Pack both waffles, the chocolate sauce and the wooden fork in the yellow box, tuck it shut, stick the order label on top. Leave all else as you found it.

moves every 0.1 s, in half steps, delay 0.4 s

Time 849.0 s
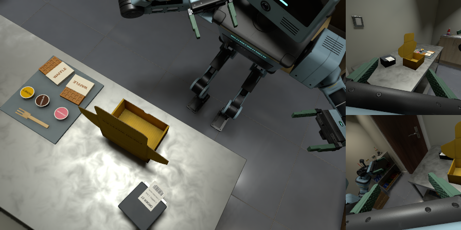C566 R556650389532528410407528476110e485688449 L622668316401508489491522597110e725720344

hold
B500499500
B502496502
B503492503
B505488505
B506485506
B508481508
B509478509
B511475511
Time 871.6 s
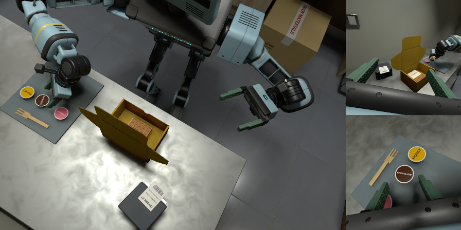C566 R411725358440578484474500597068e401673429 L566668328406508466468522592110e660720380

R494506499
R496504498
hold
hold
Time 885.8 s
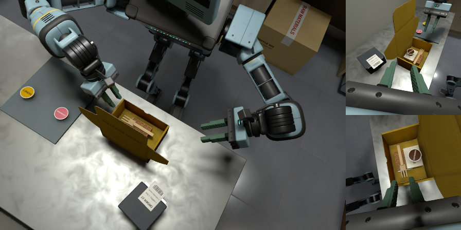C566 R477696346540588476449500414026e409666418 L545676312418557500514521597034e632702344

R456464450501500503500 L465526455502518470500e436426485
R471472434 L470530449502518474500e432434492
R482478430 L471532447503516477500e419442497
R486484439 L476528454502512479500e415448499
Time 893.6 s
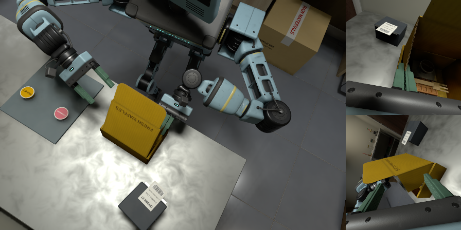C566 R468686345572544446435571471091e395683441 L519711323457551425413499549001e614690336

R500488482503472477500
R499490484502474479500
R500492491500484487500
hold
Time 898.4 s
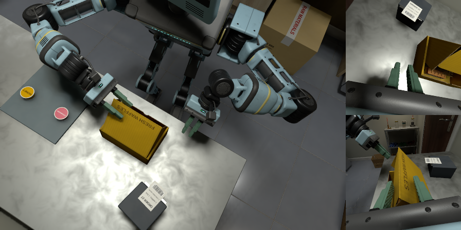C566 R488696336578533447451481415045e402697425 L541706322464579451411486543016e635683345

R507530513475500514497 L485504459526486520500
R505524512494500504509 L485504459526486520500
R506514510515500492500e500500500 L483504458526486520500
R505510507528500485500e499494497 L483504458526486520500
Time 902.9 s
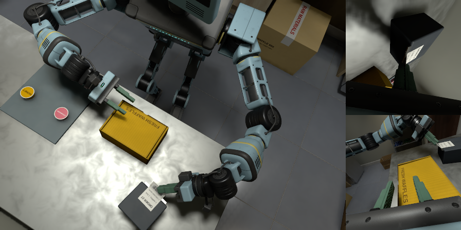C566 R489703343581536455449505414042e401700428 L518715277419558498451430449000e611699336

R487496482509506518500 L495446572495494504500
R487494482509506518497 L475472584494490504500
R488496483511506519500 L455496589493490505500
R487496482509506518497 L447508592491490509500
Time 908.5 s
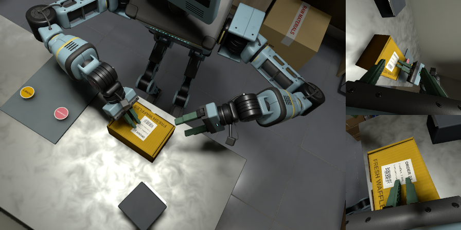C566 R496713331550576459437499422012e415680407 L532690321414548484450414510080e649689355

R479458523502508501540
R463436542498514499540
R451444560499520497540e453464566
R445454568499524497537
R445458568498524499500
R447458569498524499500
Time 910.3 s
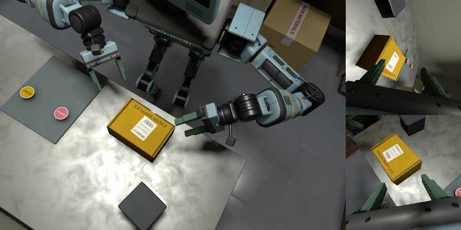C566 R475692359536574443415500447080e398670437 L532690321414548484450414510080e649689355

hold
hold
hold
hold
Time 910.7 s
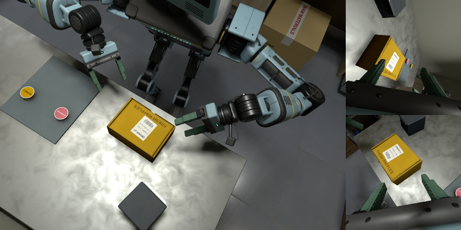C566 R475692359536574443415500447080e398670437 L532690321414548484450414510080e649689355

done
